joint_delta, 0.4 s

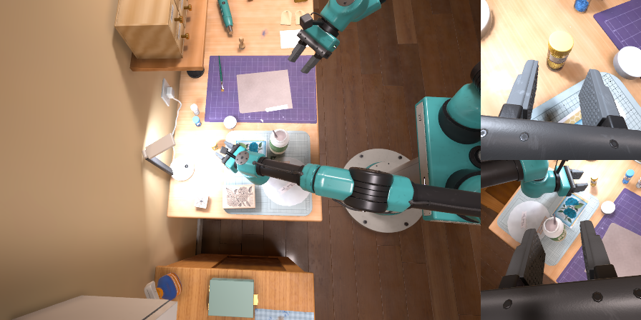R joints -2 21 106 -133 -25 -89, 678 -132 418, 54 57 -62, 73 -69 -1, 40. L joints -5 74 47 64 15 86, 922 38 64, 73 -50 -47, -56 -83 1, 46. Camera 755 340 1118, 9 -25 -97, -99 -9 -7

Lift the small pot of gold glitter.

R500500501501501499500 L498517475475502528496
